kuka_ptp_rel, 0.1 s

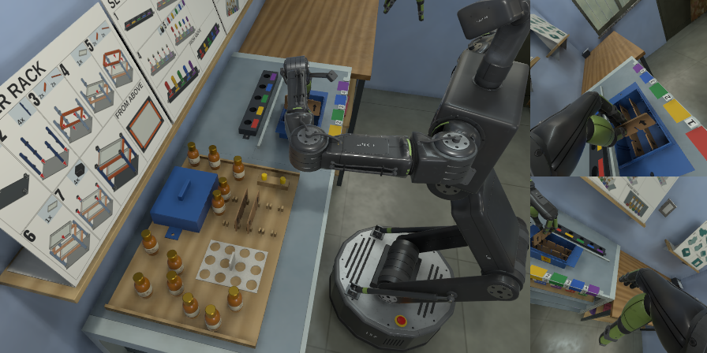R joints 47 100 0 124 103 -92 33, 314 -374 1167, 0 0 -100, 100 0 0, 96, tips 15 -12 123, 21 106 124, 4 106 125, -13 107 122, -28 104 102. L joints 87 24 -83 87 96 -56 -13, 507 -37 969, 0 -6 -100, -29 96 -6, 0, tips 15 -38 124, 24 -51 126, 6 -54 125, -10 -42 58, -22 -41 53. Torso joints 387. Base. Camera 112 956 1778, 32 -58 -75, -88 -48 0

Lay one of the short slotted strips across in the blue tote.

L: PTP_REL {A1 -0.29, A2 0.54, A3 -0.40, A4 0.92, A5 -1.26, A6 1.03, A7 2.07}
